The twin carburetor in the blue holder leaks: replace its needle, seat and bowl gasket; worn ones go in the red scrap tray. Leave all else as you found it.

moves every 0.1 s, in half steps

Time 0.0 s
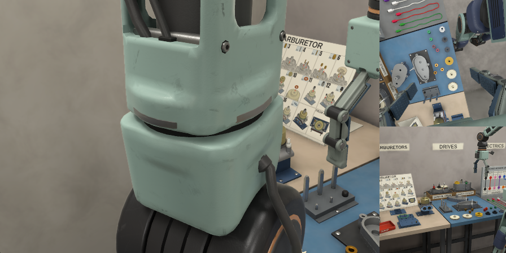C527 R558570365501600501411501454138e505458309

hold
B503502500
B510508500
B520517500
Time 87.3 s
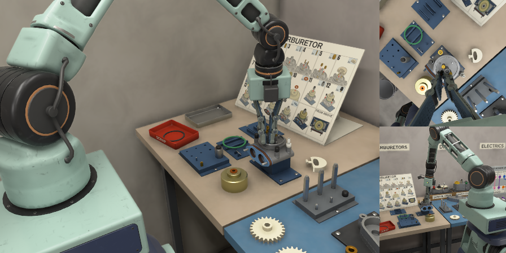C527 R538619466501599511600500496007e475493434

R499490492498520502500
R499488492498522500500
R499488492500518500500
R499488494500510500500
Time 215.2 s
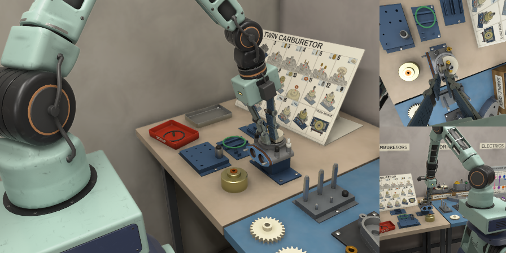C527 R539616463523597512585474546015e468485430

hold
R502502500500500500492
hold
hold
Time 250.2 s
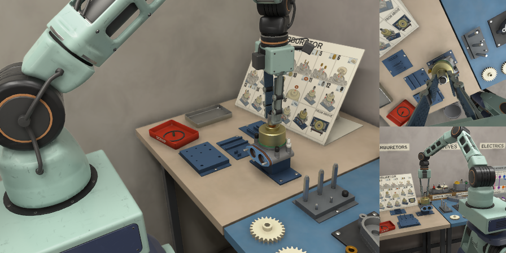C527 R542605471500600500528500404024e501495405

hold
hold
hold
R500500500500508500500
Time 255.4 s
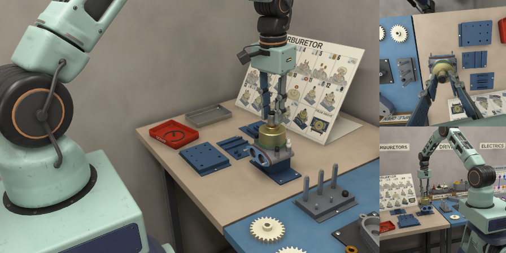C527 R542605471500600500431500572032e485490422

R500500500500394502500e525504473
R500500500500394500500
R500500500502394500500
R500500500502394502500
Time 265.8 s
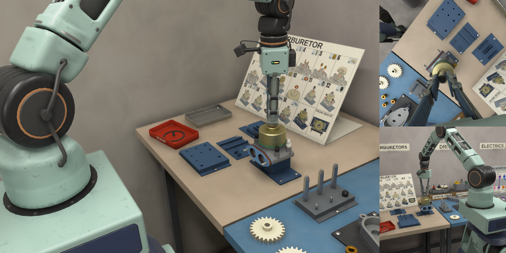C527 R542605471500600501518499598022e482491426

R502500500498606498500
R502500500498606498500
R502500500498606500500
R502500500498606500500
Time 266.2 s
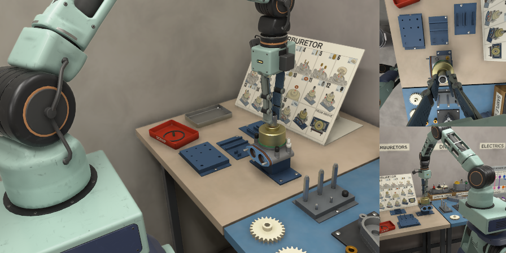C527 R542605472500600501583500556022e477492432

R502500500496606500500
R502500500496606500500
R502500498498600498500e484508520
R500500498500564498500
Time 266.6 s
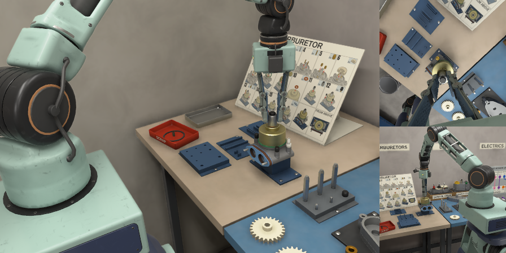C527 R542605472500600500599500487023e473495437

R500500498500526500500
hold
hold
R500500498498500500510
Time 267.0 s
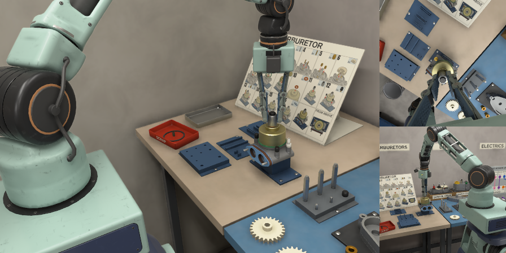C527 R542605472500600501598500482023e473494437

R500500498498500500509
hold
hold
R500500502500494500500
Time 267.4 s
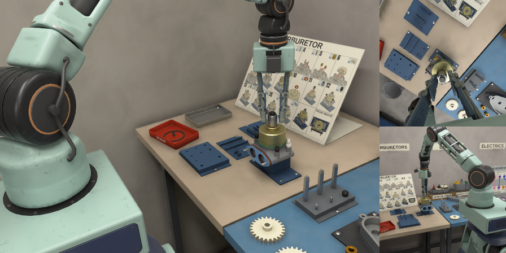C527 R542605471500600500599500483032e473495438

R500500502500462500500
R500500500500428500500
R500500500502410502500
R500500500502406502500
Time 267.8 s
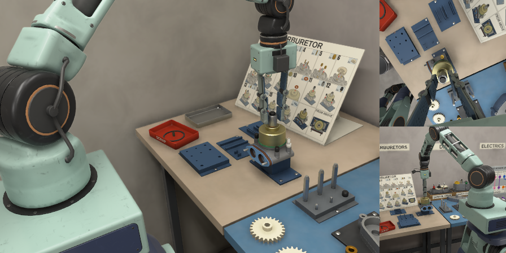C527 R542606472500600500593500536032e475493435

R500498500500406500500
R500498500500406500500
R500500500502404502500
R502500500502406502500
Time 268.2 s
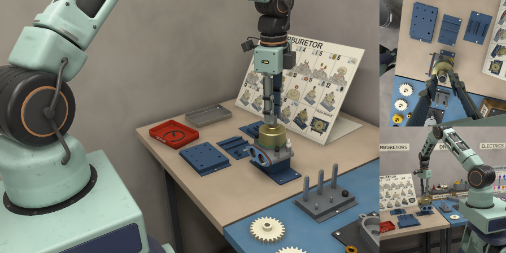C527 R542605471500600500546500589032e479492430

R500500500500408500500
R498500500500416500482
R498500500500448502500
hold
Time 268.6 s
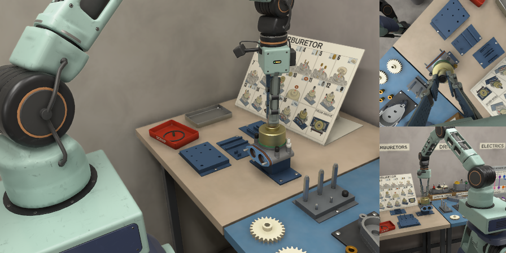C527 R542605471500600500499500600023e481491427

R500500500500498500500
hold
hold
R500500500500506500500
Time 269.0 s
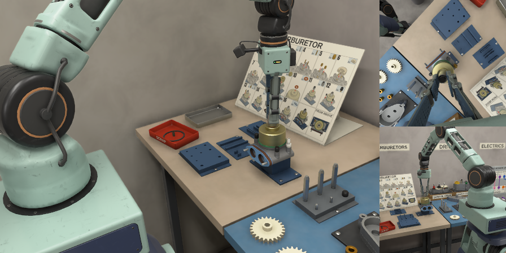C527 R542605471500600500499500600022e482491427

R500500500500538500500
R500500500500574500500e489502511
R500500500498592498500
R502500500498598498500
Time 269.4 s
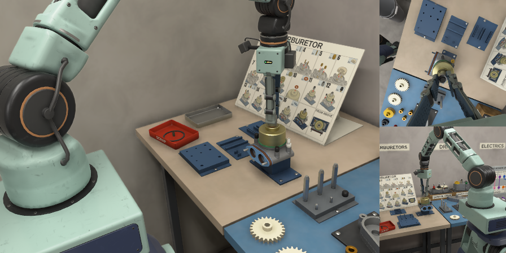C527 R542605472500600500550500587023e479491429

R502500500498598498500
R504500498500598498500
R502500500500598498500
R500500500498596500500
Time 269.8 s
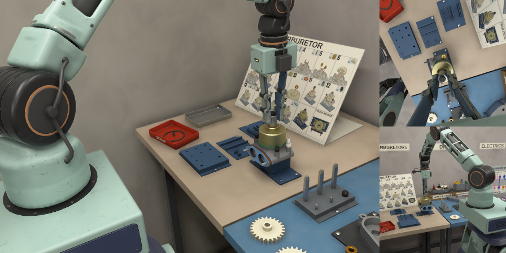C527 R542605471500600500595500533023e475493434

R500500502498594500500e486510518
R502500500498590498500
R500500500500556498500
R500500500500520500500
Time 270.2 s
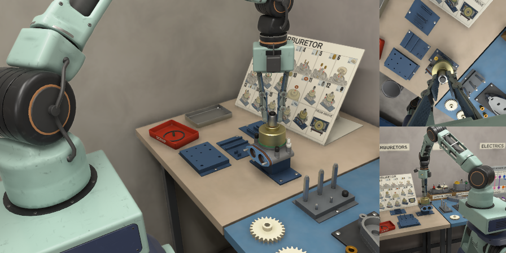C527 R542605472500600500599500483023e472495437

hold
hold
R500500500500502500517
hold
hold
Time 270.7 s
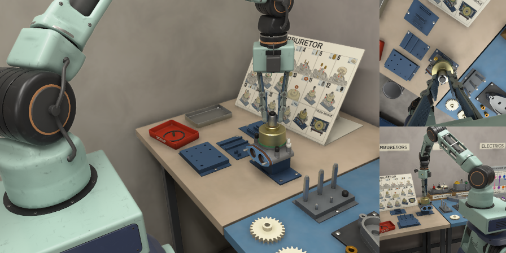C527 R542605472500600500598500482030e472495437

hold
hold
R500500500
R500490500
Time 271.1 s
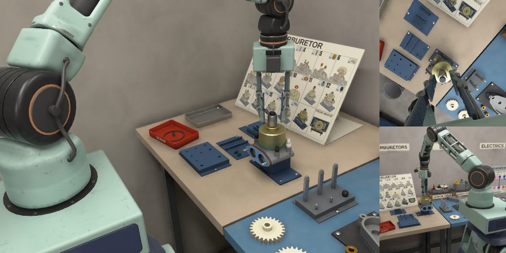C527 R542605472500600500598500482040e472495437

R500470500
R500448500
R500434500
R500434500
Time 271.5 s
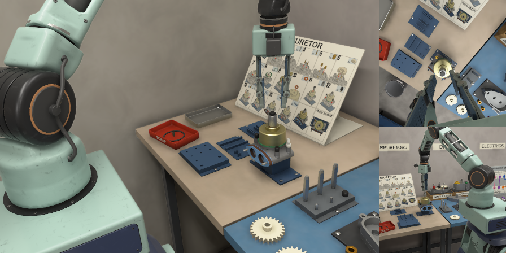C527 R542593472500600500598500482040e470491435

R500442500
R500462500
R500484500
hold
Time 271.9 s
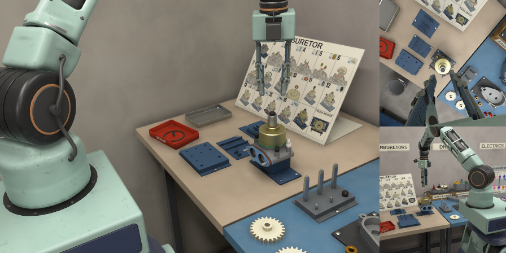C527 R542586471500600500598500482040e469488433

hold
hold
hold
hold
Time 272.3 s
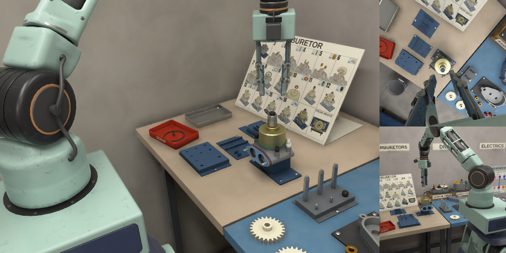C527 R542587471500600500598500482040e469488433

hold
hold
hold
hold
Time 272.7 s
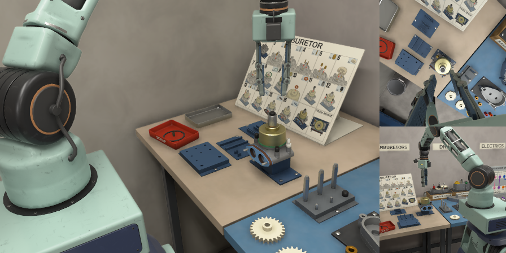C527 R542587471500600500598500482040e469488433

done
